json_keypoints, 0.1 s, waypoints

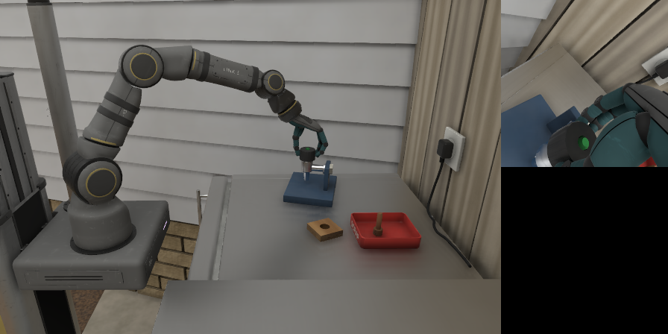R 566 208 119, 2 1 -100, 100 -3 2, 38, tips 13 11 104, 18 61 105, 3 61 105. Base. Camera 423 -787 501, -1 92 -39, 100 1 -1
{"arm": {"points": [563.7, 207.5, 238.7, 536.8, 209.2, 118.2, 594.8, 207.5, 119.2], "thumb": [12.7, 10.5, 104.3], "index": [17.8, 61.1, 105.5], "middle": [3.4, 61.1, 105.4]}, "base": [0.0, 0.0, 0.000]}

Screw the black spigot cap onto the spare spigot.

{"arm": {"points": [569.4, 213.3, 245.4, 544.9, 216.2, 124.0, 606.6, 215.1, 127.3], "thumb": [12.8, 10.8, 104.4], "index": [17.9, 65.9, 105.5], "middle": [3.3, 65.9, 105.4]}, "base": [0.9, 0.4, 0.000]}
